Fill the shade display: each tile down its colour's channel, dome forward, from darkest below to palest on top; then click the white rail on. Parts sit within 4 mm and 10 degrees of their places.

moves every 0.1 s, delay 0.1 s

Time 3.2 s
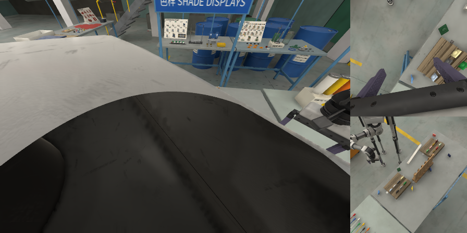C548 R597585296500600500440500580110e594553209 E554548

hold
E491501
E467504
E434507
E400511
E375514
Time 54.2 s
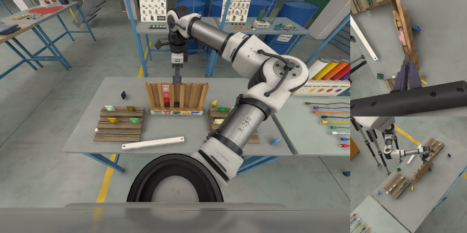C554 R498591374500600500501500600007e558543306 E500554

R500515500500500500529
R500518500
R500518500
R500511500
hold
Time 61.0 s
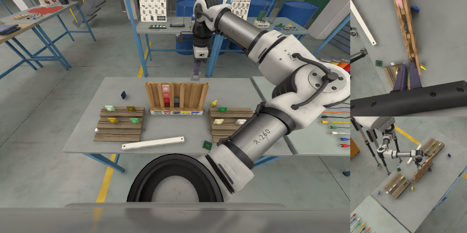C554 R518582371500600500501500600007e565540295 E500554

R456511507
R470513505
R484513503
R494508501
hold
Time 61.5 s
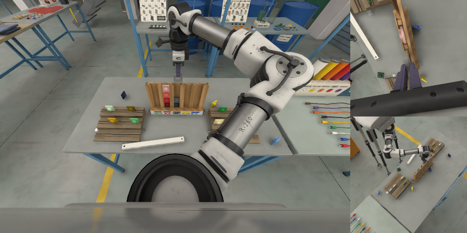C554 R499588374500600500501500600007e557541305 E500554

hold
hold
R500504500
R500508500
R500510500
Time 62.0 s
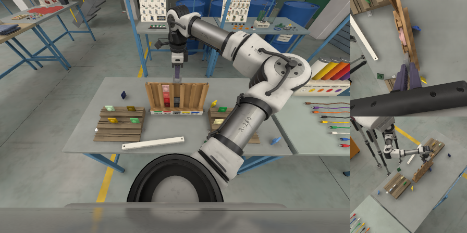C554 R498590374500600500501500600007e557541306 E500554

R500509500
R500512500
R500515500500500500529
R500515500
R500512500
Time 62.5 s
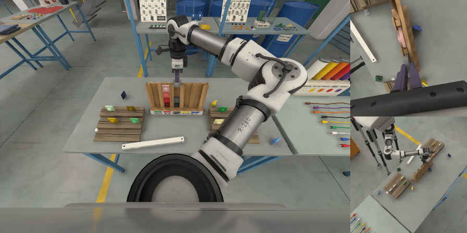C554 R498597374500600500501500600011e558545306 E500554

R500507500
hold
hold
hold
R500500500
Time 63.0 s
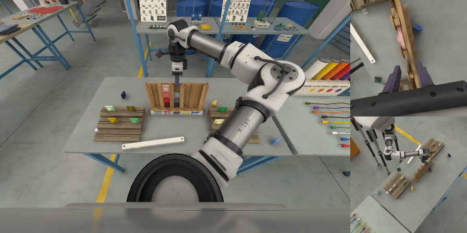C554 R498599374500600500501500600036e559546306 E500554

R500499500
R502493500
R505485498
R517481494
R530482489
R541490486
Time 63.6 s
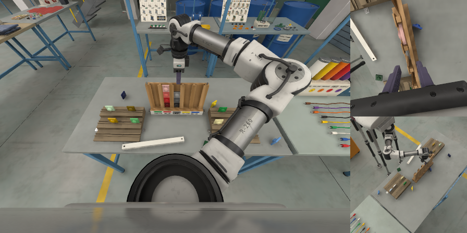C554 R501594373500600500501500600036e560544304 E500554

R547499484
R549506483500500500500
R549510483
R549514483
R548515484
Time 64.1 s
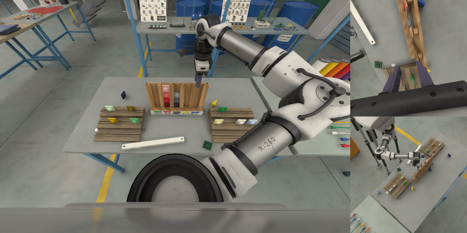C554 R526593365500600501501499600036e573545287 E500554

R547517484
R547518484
R547520484
R546520485
R545522485
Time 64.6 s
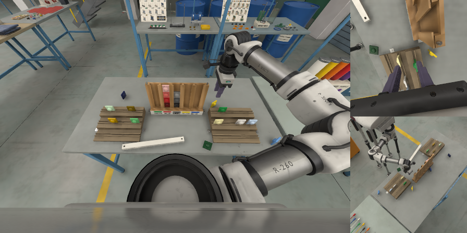C554 R554604356500600500501500600036e583554268 E500554

R545523485
R545524484
R544525485
R543527486
R541529486
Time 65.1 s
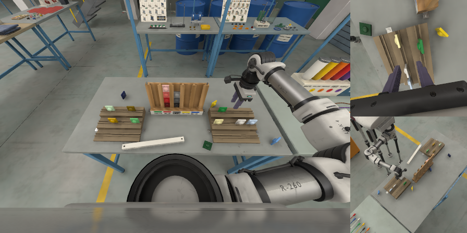C554 R576615349500600500501500600036e586560258 E500554

R536530487
R531529489
R519525494
R509519497
R503510499
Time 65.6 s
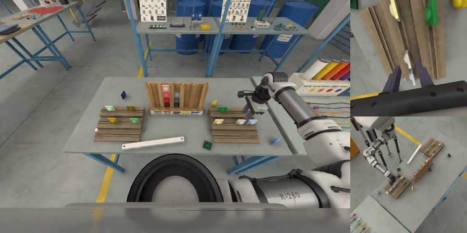C554 R593631343500600500501500600036e587569252 E500554

R501503500
hold
hold
R500507500
R500514500
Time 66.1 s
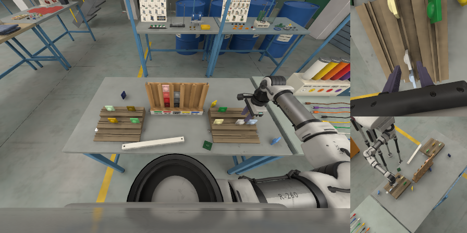C554 R594634343500600500501500600036e587570252 E500554

R500517500
R500517500500500500464
R500511500
R500505500
hold
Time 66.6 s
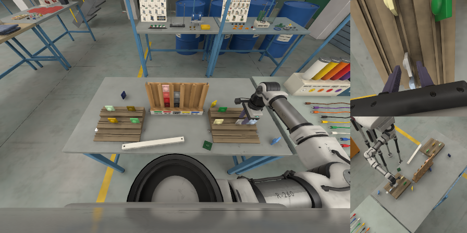C554 R594641343500600500501500600022e587573252 E500554

hold
hold
R500493500
R498484501
R491472503
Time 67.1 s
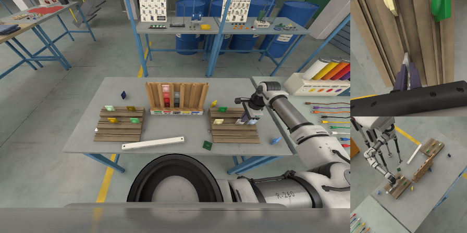C554 R594639343500600500501500600007e587573252 E500554

R482464506e499484504
R472461509e499485508
R465462512e498484511
R460465514e496479517
R458468515e495481519
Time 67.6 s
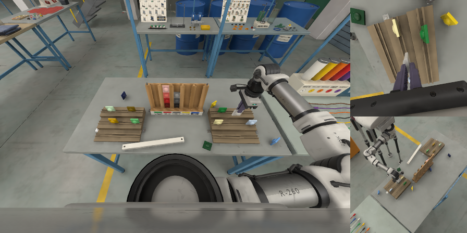C554 R578619348500600500501500600007e586562257 E500554

R457468515
R455470515
R454472515
R454474516
R454475516
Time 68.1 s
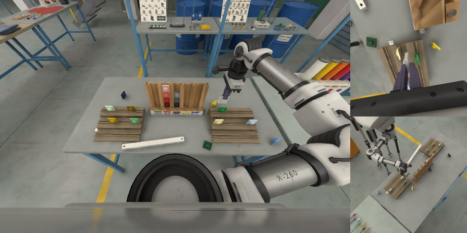C554 R554603356500600500501500600007e582553269 E500554

R453476516
R452477516
R452478517
R451480517
R451481517
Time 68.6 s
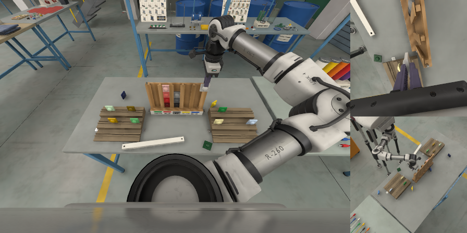C554 R528590364500600500501500600007e573545286 E500554

R450483517
R450487517
R452493517
R456500515
R470508510
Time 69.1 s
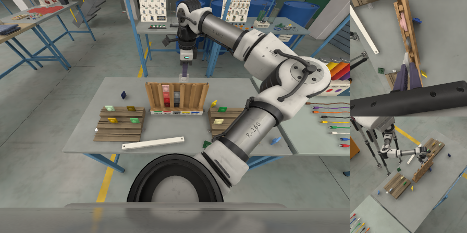C554 R502585373500600500501500600007e559540303 E500554

R485512505
R496509502
R499504501
hold
hold
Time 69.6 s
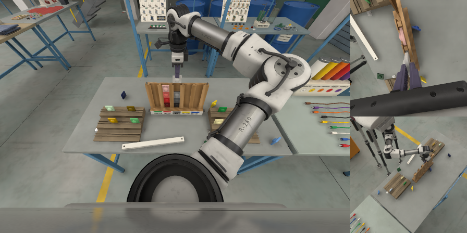C554 R498589374500600500501500600007e557542306 E500554

R501503500
R501507500
R500509500
R500509500
R500512500
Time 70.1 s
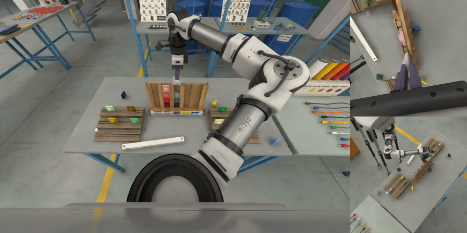C554 R498592374500600500501500600007e558543306 E500554

R500515500500500500529
R500515500
R500513500
R500507500
R500502500
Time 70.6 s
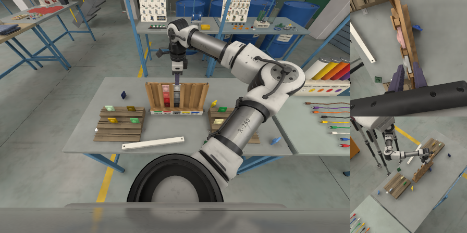C554 R498599374500600500501500600035e559546306 E500554

R500500500
hold
hold
R498493499
R494485499
R481480497
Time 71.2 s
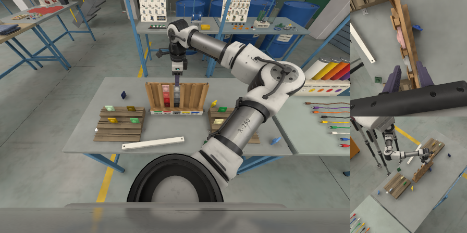C554 R498598374500600500501500600036e559546306 E500554

R467479494
R455484493
R449490492
R447497491
R447502491
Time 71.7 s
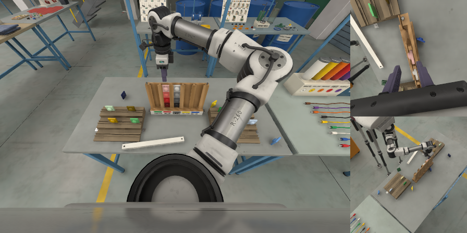C554 R480589371500600500501500600036e549540312 E500554

R448507491
R448511492
R449516492
R451521492
R455526493
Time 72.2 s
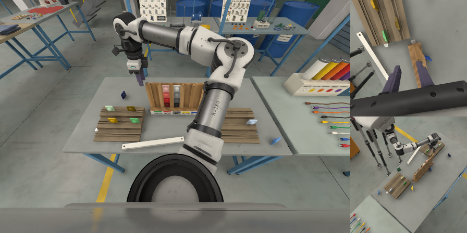C554 R452593366500600500501500600036e532540323 E500554

R459531494
R464538494
R470543495
R479545497
R488543498
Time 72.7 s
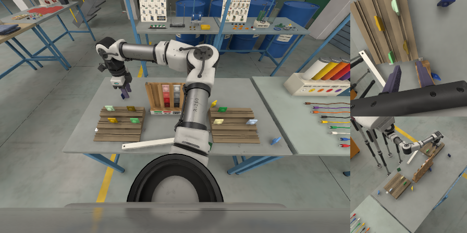C554 R431612362500600500501500600036e516548331 E500554

R494533499
R498522499
R499511500
R500504500
hold
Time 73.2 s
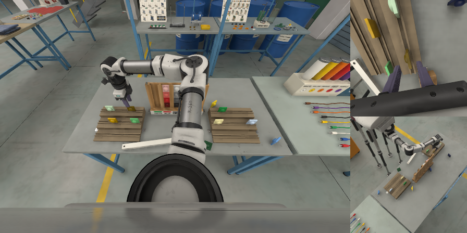C554 R427627362500600500501500600036e513556333 E500554

hold
R500506500
R500514501
R500518500
R500517500500500500464
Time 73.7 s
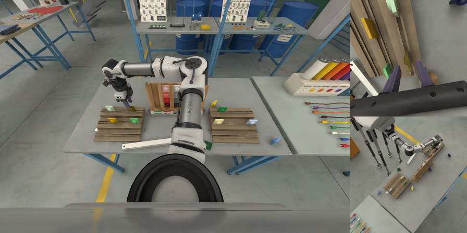C554 R427632362500600500501500600036e513558333 E500554

R500511500
R500505500
hold
hold
hold
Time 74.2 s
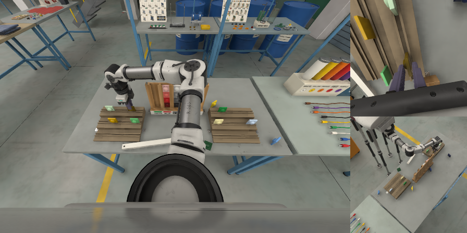C554 R427635362500600500501500600008e512560334 E500554

hold
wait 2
R500493500
R500483500
R502471500
R504461501
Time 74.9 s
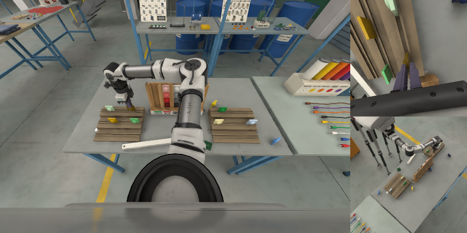C554 R427630362500600500501500600007e513556333 E500554

R510455501
R515451502
R522452503
R528455504
R535460504
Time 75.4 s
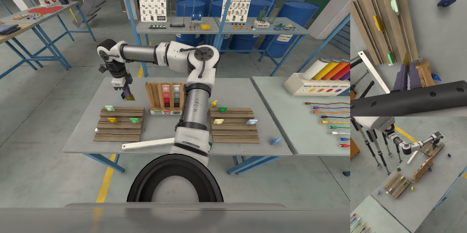C554 R435606363500600500501500600007e521544328 E500554

R539464505
R543468506
R546473506
R548478506
R550482506
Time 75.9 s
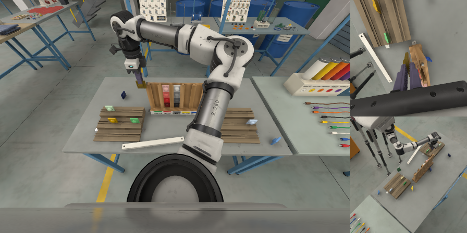C554 R458588366500600500501500600007e538538318 E500554

R551486507
R552490507
R553493507
R553496507
R553499507
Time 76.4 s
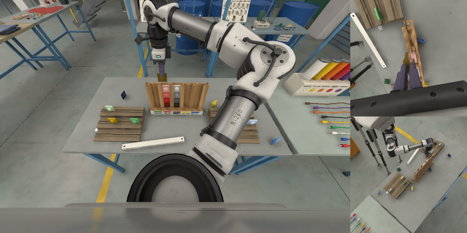C554 R483582370500600500501500600007e550538310 E500554

R553503507
R550508507
R544512506
R530514504
R516513502
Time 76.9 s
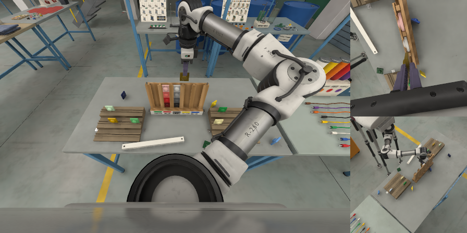C554 R510585373500600500501500600007e562542300 E500554

R506508501
hold
hold
hold
R499504500
R499508500
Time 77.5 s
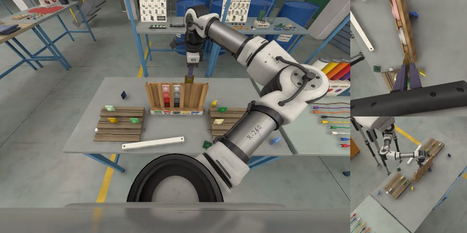C554 R514589374500600500501500600007e564544299 E500554

R500509500
R500509499
R500512500
R500515500500500500529
R500515500
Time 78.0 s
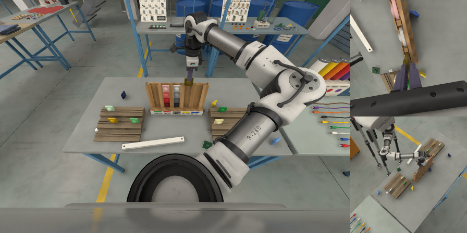C554 R514595374500600500501500600007e565547299 E500554

R500513500
R500507500
hold
R500500500
hold
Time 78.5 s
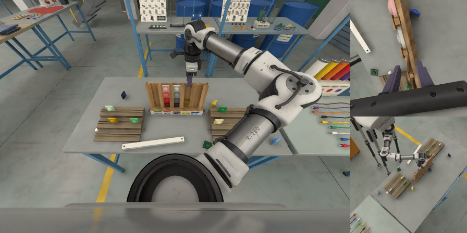C554 R514599374500600500501500600036e566549299 E500554

hold
hold
R498492500
R495485499
R482481495
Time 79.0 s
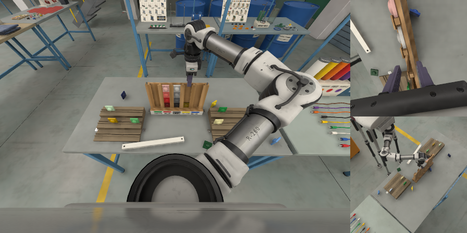C554 R514598374500600500501500600036e565548299 E500554

R468482491
R456489488
R450497487
R449504486
R449508486
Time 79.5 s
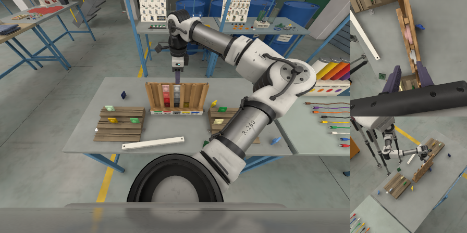C554 R496591369500600500501500600036e559543304 E500554

R449511486
R450512487
R450514487
R450515487
R451516486
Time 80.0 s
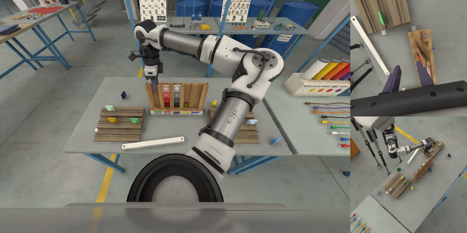C554 R466598361500600500501500600036e544543317 E500554

R451517487
R452518487
R452519488
R452520488
R452521487
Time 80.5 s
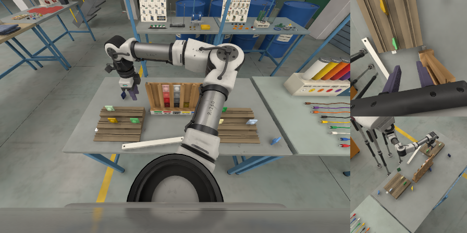C554 R442606354500600500501500600036e529545326 E500554

R453522487
R454523488
R455525488
R456527488
R460528490
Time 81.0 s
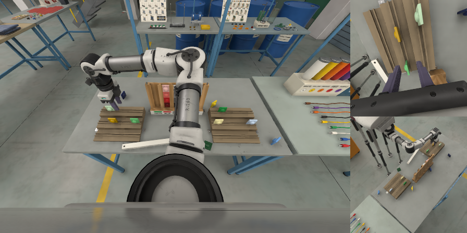C554 R417619347501600500501500600036e507550333 E500554

R466528492
R478524494
R490518497
R497510499
hold
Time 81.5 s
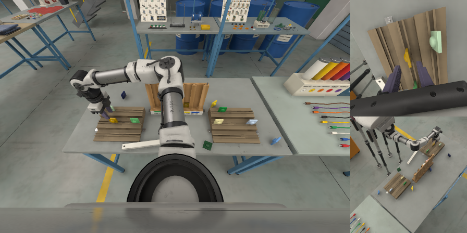C554 R403633343500600500501500600036e492558335 E500554

R500500500
hold
R500501500
R500507500
R500513500
R500517500
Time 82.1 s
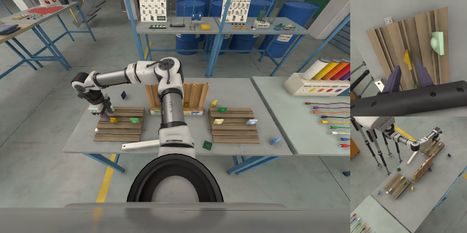C554 R402635343500600500501500600036e492560335 E500554

R500517500500499500464
R500512500
R500505500
hold
hold
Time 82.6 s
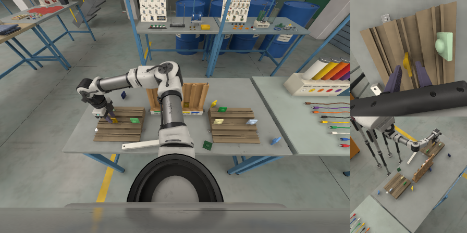C554 R402641343500600500500500600018e491563335 E500554

hold
hold
R500492500
R502483501
R510473503
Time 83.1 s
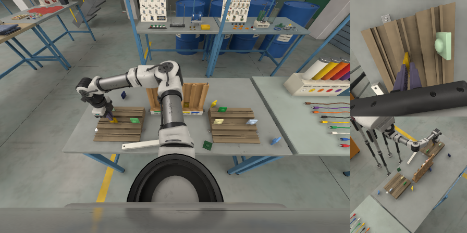C554 R402639343500600500500500600007e491562335 E500554

R520466505
R532463508
R539464510
R543466512
R545469512
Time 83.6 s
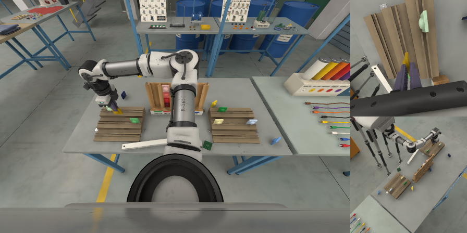C554 R417621347500600500500500600007e505552333 E500554

R546472512
R547473512
R548474513
R549476513
R549477513
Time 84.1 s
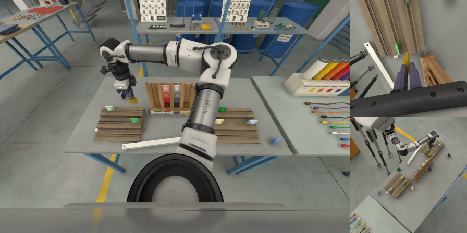C554 R445604355500600500500500600007e531543324 E500554

R549478513
R549479514
R550480514
R551481513
R551481513
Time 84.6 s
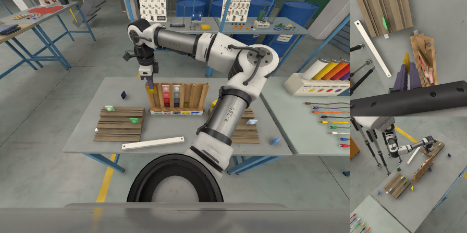C554 R472593362500600500500500600007e548541313 E500554

R551483514
R551485514
R552487514500501500500
R552489514
R550495514
